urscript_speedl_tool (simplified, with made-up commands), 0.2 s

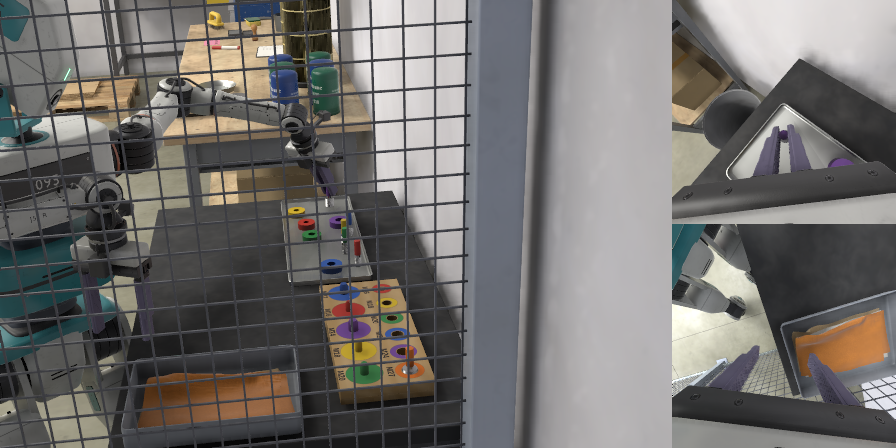R -413 768 1348, 0 100 0, 94 0 -33, 90. L -57 850 2200, 29 89 36, 78 0 -62, 14. Base. Camera 1756, -2 40 92, 100 5 0

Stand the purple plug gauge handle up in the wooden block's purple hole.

right: speedl(in_tool([0.000, 0.000, 0.000, 0.00, 0.00, 0.00]), a=5)
right: rq_move(76)
left: speedl(in_tool([0.029, -0.001, -0.066, 0.00, 0.00, 0.00]), a=5)
left: rq_move(255)
set_base([0.000, 0.000, 0.00])
